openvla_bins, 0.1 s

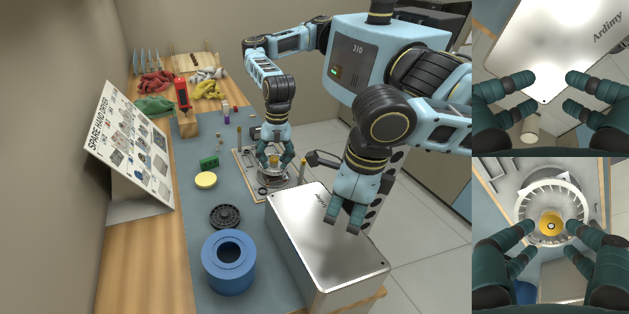R 114 13 757, 3 84 54, 100 2 -8, 34, tips 19 -25 131, 19 25 131, -19 25 131, -19 -25 131. L 206 115 486, 3 78 62, 53 -54 66, 28, tips 19 22 110, 19 -22 109, -19 -22 109, -19 22 109. Base. Camera 1440, -3 -79 -62

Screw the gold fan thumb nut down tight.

128 128 128 128 128 128 78 128 128 128 128 128 128 128 128 128 128 128 128 128 128 128 128 128 128 64 128 128 128 128 128 128 128 128 128 128 128 128 128 128 128
